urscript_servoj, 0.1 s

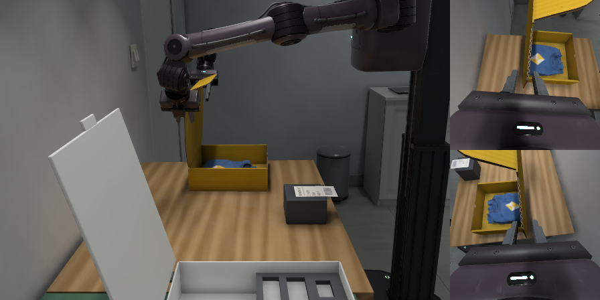R joints 87 18 -117 26 -53 66 25, 678 -172 260, 0 71 -71, 100 3 3, 30. L joints 86 23 -105 28 -65 57 16, 669 190 260, 4 -71 -71, -100 -3 -3, 32. Torso joints 841. Base. Camera 381 1472 554, 12 -95 -29, -99 -12 -3
servoj([1.5180, 0.3205, -2.0363, 0.4462, -0.9322, 1.1586, 0.4334]) # right
rq_move(185) # right
servoj([1.4945, 0.3994, -1.8404, 0.4868, -1.1263, 0.9928, 0.2804]) # left
rq_move(180) # left
set_torso([0.841])
set_base([0.000, 0.000, 0.0000])

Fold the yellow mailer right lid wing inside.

servoj([1.5179, 0.3191, -2.0376, 0.4444, -0.9304, 1.1603, 0.4353]) # right
rq_move(187) # left
set_base([0.000, 0.000, 0.0001])
